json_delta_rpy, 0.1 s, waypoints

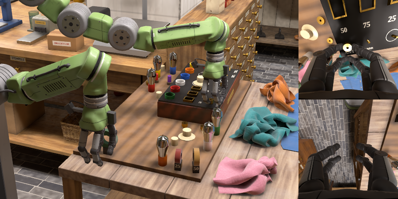R 503 -180 152, 0 0 -100, 0 100 0, 40, tips 18 -28 146, 18 28 146, -18 28 146, -18 -28 146. L 677 360 104, 7 -2 -100, 21 98 0, 15, tips 18 13 146, 18 -18 146, -18 -5 146, -18 5 147. Base. Camera 1036 -1121 821, -34 84 -43, 93 38 0

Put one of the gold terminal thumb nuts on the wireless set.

{"right": {"position": {"x": 0.0, "y": 0.6, "z": 0.2}, "grip": 0.32, "thumb": {"thumb_x": 0.0, "thumb_y": -0.2, "thumb_z": 0.1}, "index": {"index_x": 0.0, "index_y": 0.3, "index_z": 0.1}, "middle": {"middle_x": 0.0, "middle_y": 0.3, "middle_z": 0.2}, "ring": {"ring_x": 0.0, "ring_y": -0.3, "ring_z": 0.2}}, "left": {"position": {"x": -3.9, "y": -8.5, "z": -2.1}, "rotation": {"roll": 0.2, "pitch": 0.3, "yaw": -29.5}, "grip": 0.01, "thumb": {"thumb_x": -0.1, "thumb_y": -9.5, "thumb_z": -3.2}, "index": {"index_x": 0.0, "index_y": 13.9, "index_z": -5.0}, "middle": {"middle_x": 0.0, "middle_y": 16.0, "middle_z": -7.6}, "ring": {"ring_x": 0.0, "ring_y": -15.9, "ring_z": -7.7}}, "base": {"forward": 0.4, "left": -0.4, "turn_left": 0.0}}
